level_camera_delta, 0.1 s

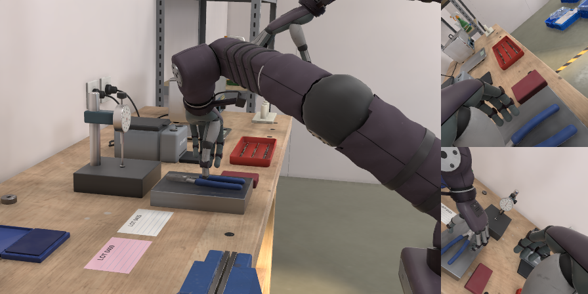R 145 136 1248, 0 100 0, -98 0 18, 114, tips 15 -24 137, 21 109 141, 4 109 141, -13 110 136, -28 111 118. L -11 333 1142, 0 100 0, -19 0 -98, 73, tips 15 3 139, 21 -85 140, 4 -85 140, -13 -84 136, -27 -82 122. Camera 409, 1 24 97, 100 -3 0

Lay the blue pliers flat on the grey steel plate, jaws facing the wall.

R500500500500500500500 L494451468500500500498t500498500i500500500m500500500r500499500l500495499
